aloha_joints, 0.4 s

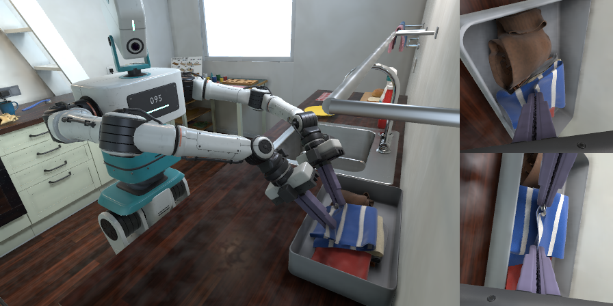R joints 98 9 -115 66 -113 42 161, 719 -9 977, 67 18 -72, 73 3 68, 3. L joints 76 31 -79 70 -102 42 -60, 717 94 977, 58 -46 -67, 77 3 64, 3. Torso joints 397. Base. Camera 823 -566 1444, -52 73 -44, 83 55 -6
[1.328, 0.533, -1.378, 1.218, -1.785, 0.730, -1.055, 0.02, 1.703, 0.156, -2.013, 1.158, -1.966, 0.725, 2.806, 0.02, 0.397, 0.000, 0.000, 0.000]

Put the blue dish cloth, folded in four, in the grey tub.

[1.325, 0.534, -1.385, 1.222, -1.787, 0.743, -1.042, 0.04, 1.697, 0.155, -2.010, 1.160, -1.952, 0.735, 2.797, 0.00, 0.397, 0.000, 0.000, 0.000]
